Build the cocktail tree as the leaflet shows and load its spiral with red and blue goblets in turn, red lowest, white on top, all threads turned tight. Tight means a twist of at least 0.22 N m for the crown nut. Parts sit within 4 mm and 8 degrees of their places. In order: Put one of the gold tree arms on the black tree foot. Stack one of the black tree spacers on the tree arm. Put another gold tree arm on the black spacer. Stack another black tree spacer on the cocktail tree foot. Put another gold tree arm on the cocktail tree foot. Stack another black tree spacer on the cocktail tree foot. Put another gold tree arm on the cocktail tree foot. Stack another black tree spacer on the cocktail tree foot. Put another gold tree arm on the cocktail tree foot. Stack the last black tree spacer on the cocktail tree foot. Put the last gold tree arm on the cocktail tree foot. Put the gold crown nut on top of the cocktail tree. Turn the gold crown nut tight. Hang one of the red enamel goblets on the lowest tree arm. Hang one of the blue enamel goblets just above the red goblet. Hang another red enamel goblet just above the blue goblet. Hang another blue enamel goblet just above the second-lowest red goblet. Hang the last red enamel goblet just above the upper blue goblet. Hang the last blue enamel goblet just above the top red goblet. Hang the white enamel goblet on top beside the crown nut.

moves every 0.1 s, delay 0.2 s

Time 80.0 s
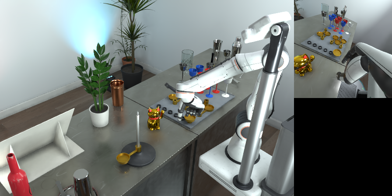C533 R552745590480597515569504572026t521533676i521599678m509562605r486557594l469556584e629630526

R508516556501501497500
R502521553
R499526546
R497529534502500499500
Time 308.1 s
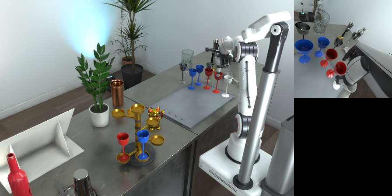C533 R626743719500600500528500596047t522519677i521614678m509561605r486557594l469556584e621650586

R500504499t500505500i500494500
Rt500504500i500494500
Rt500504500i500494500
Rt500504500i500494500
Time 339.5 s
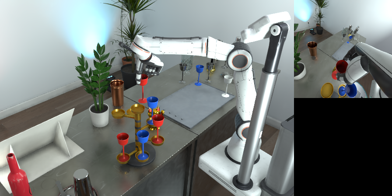C533 R492688590478597514554500584031t521530677i521600678m509564589r486560579l469559573e596633533

R481509480499498501500
R489513489
R496508496
R500502498
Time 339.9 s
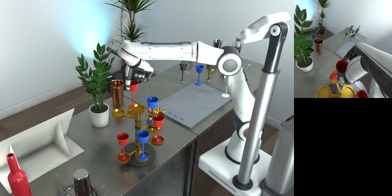C533 R480691579478597514553500585031t521530677i521600678m509564589r486560579l469559573e584637531

hold
hold
hold
hold
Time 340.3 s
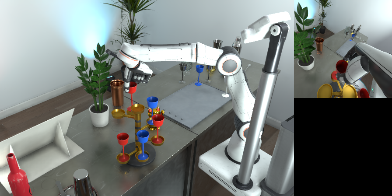C533 R480692578477596513552501585031t521530677i521600678m509564589r486560579l469559573e584637531

R502500501
R503500502
hold
hold
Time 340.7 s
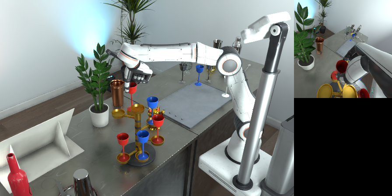C533 R480692578477596513552501585031t521530677i521600678m509564589r486560579l469559573e584636531

hold
R504504499499500500500
R506509498
R506511498
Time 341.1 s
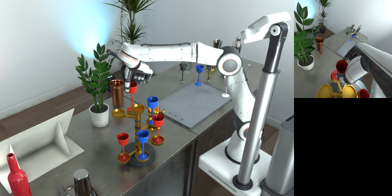C533 R481693578477597512552501585031t521530677i521600678m509564589r486560579l469559572e585636531

R504510499
R502509500
R501506500
R502502500
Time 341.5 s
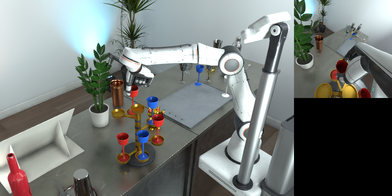C533 R482698578477597512552501585031t521530677i521600678m509564589r486560579l469559573e586636531

R502500500
R502500500500500499500
hold
hold
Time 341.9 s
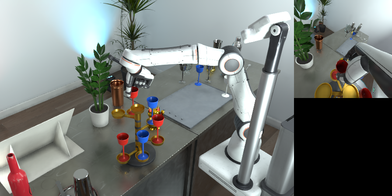C533 R482699578478597512552501585031t521530677i521600678m509564589r486560579l469559572e586636531

Rt500508499i501493499
Rt500503500i500498500
Rt500499500i500501500
Rt500499500i500501500
Rt500498500i500502500
Rt500497500i500502500
Rt500494500i500506500m500499502r500499502l500499502
Rt500491500i500511500m500499508r500496504l500499504
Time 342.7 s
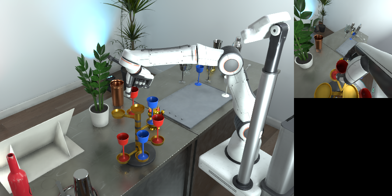C533 R482699578478597512552501585034t521528677i521602678m509564589r486560579l469559573e586636531

Ri500509500m500499508r500498509l501498504
Rm500500509r500499506l501498508
Rm500499508r500500504
R501499500m500499507r500500503l501499506
